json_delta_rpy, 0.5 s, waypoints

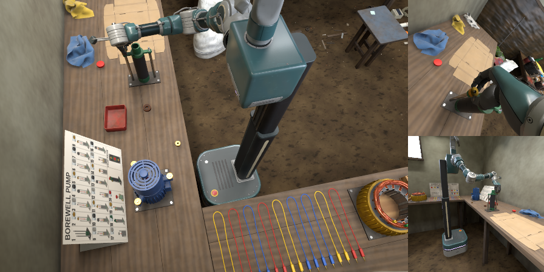R 466 -455 1027, -1 1 -100, -5 -100 -1, 14, tips 8 33 124, 23 63 124, 5 61 125, -10 42 56, -22 42 51. Base. Camera 344 518 2036, -13 -41 -90, -97 23 3

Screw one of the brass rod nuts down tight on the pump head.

{"arm": {"position": {"x": -0.5, "y": -1.9, "z": 0.0}, "rotation": {"roll": -0.1, "pitch": -0.6, "yaw": 0.0}, "grip": 0.17, "thumb": {"thumb_x": 0.2, "thumb_y": -0.9, "thumb_z": -0.2}, "index": {"index_x": 0.0, "index_y": 1.6, "index_z": -0.1}, "middle": {"middle_x": -0.1, "middle_y": 1.2, "middle_z": 0.1}, "ring": {"ring_x": 0.4, "ring_y": -1.2, "ring_z": 1.2}, "little": {"little_x": 0.7, "little_y": -0.8, "little_z": 0.7}}, "base": {"forward": 0.1, "left": -0.1, "turn_left": 0.0}}
